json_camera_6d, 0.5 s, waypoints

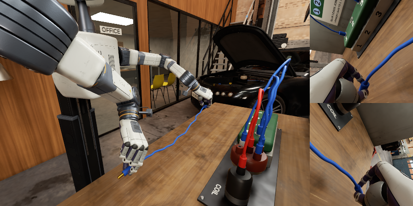R -78 192 425, -33 94 -4, 66 21 -72, 3, tips 16 35 124, 16 60 125, 7 45 63, -10 43 56, -22 41 51. L 319 18 909, 27 71 66, -86 -13 49, 2, tips 15 -35 123, 17 -58 125, 6 -45 63, -10 -42 56, -22 -41 51. Base. Camera 1202, -3 -95 -30
{"right": {"position": [-0.078, 0.192, 0.425], "rotation": [0.671, 0.264, 0.692, 0.662, 0.207, -0.721], "gripper": 0.003, "thumb": [0.016, 0.035, 0.124], "index": [0.016, 0.060, 0.125], "middle": [0.007, 0.045, 0.063], "ring": [-0.010, 0.043, 0.056], "little": [-0.022, 0.041, 0.051]}, "left": {"position": [0.319, 0.018, 0.909], "rotation": [-0.435, 0.695, -0.572, -0.860, -0.132, 0.493], "gripper": 0.002, "thumb": [0.015, -0.035, 0.123], "index": [0.017, -0.058, 0.125], "middle": [0.006, -0.045, 0.063], "ring": [-0.010, -0.042, 0.056], "little": [-0.022, -0.041, 0.051]}, "base": [0.000, 0.000, 0.000]}

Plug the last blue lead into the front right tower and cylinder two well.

{"right": {"position": [-0.015, 0.137, 0.403], "rotation": [0.857, -0.011, 0.515, 0.502, 0.242, -0.830], "gripper": 0.000, "thumb": [0.018, 0.047, 0.120], "index": [0.018, 0.049, 0.121], "middle": [0.007, 0.045, 0.063], "ring": [-0.010, 0.043, 0.055], "little": [-0.021, 0.041, 0.051]}, "left": {"position": [0.369, -0.037, 0.869], "rotation": [-0.372, 0.445, -0.814, -0.923, -0.087, 0.374], "gripper": 0.000, "thumb": [0.020, -0.061, 0.112], "index": [0.021, -0.032, 0.112], "middle": [0.006, -0.045, 0.063], "ring": [-0.011, -0.042, 0.056], "little": [-0.021, -0.041, 0.052]}, "base": [0.000, 0.000, 0.000]}
